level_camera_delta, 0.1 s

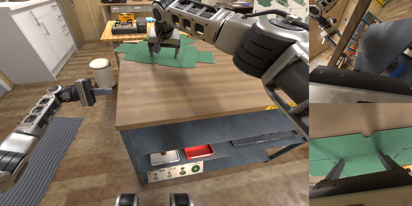R 43 242 551, 6 88 47, -99 0 13, 100. L -196 338 403, 99 3 14, 2 94 -34, 0. Base. Head 0 46. Camera 1100, 0 72 70, 100 0 0

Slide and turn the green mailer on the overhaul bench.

R499506493499500500501 L500500501500500500501 B500500500
